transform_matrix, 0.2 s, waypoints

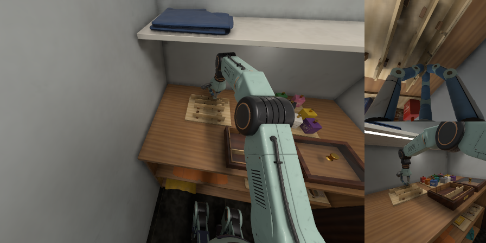R 707 118 63, 26 0 -97, 97 -2 26, 3, tips 0 -12 147, 8 5 146, -6 5 147. Base. Camera 64 222 565, 62 10 -78, 16 -99 0
matrix: 0.016 0.966 0.258 0.707 1.000 -0.015 -0.003 0.118 0.001 0.258 -0.966 0.063; gripper: 0.003; thumb: 0.000 -0.012 0.147; index: 0.008 0.005 0.146; middle: -0.006 0.005 0.147
base: 0.000 0.000 0.000

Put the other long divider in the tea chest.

matrix: 0.014 0.967 0.255 0.707 1.000 -0.014 -0.002 0.117 0.001 0.255 -0.967 0.073; gripper: 0.000; thumb: 0.000 -0.003 0.143; index: 0.000 -0.001 0.141; middle: 0.002 -0.001 0.141
